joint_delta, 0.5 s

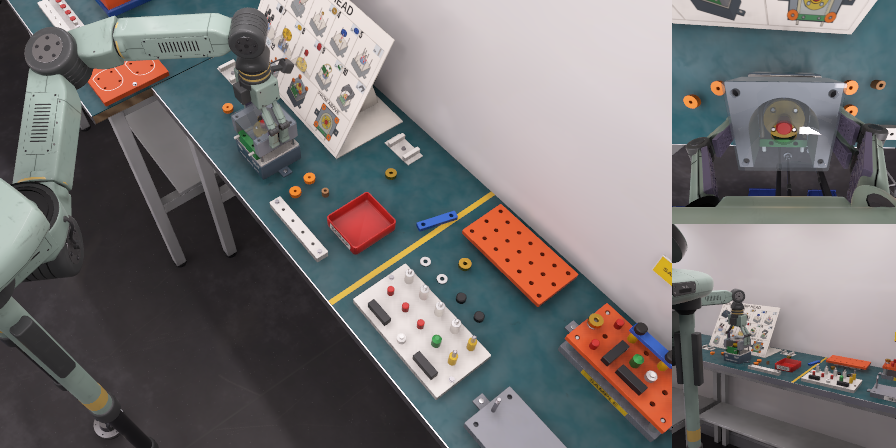R joints -42 109 83 97 70 94 -40, 724 -82 101, 0 0 -100, -30 -96 0, 103. Torso joints 569. Base. Camera 48 -783 1144, 44 34 -83, 58 -82 -3

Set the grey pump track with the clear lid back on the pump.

R498486513514517485512489 B500500500
